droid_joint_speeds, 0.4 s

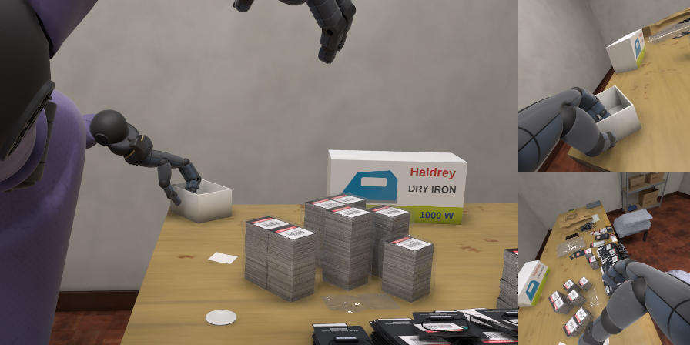R joints 90 120 -20 127 114 -90 114, 347 -435 362, 56 52 -65, 32 -85 -41, 83, tips 17 -11 104, 26 92 107, 7 92 107. L joints 80 30 -70 108 33 -68 73, 616 40 46, 12 -32 -94, -98 12 -16, 14, tips 17 -25 105, 26 -54 106, 7 -54 106. Torso joints 160. Camera -75 -767 326, 74 64 -21, 66 -75 1

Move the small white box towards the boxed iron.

[0.00, 0.00, 0.00, 0.00, 0.00, 0.00, 0.00, 0.00, 0.000, 0.000, 0.000, 0.000, 0.000, 0.000, 0.000, 0.000, 0.000, 0.00, 0.00, 0.00, 0.00, 0.00, 0.00, 0.00, 0.98, 0.000, -0.006, 0.000, 0.000, 0.014, 0.000, 0.000, 0.014, 0.000, 0.000]
